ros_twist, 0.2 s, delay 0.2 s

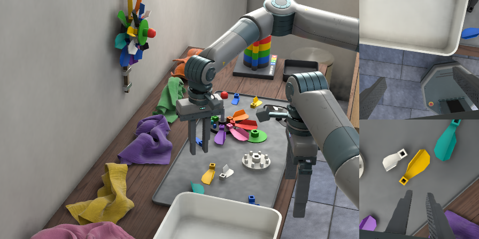R 704 -173 73, 0 0 -100, 94 34 0, 27. L 492 232 227, 0 0 -100, 0 -100 0, 128. Camera 720 1313 1048, 2 -86 -51, -100 -3 0

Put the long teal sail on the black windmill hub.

right_twist: {linear: {x: 0.000, y: 0.234, z: -0.049}, angular: {x: 0.01, y: -0.01, z: -0.26}}
right_gripper: {position: 0.027}
left_twist: {linear: {x: 0.000, y: 0.002, z: 0.000}, angular: {x: 0.00, y: 0.00, z: 0.00}}
left_gripper: {position: 0.128}
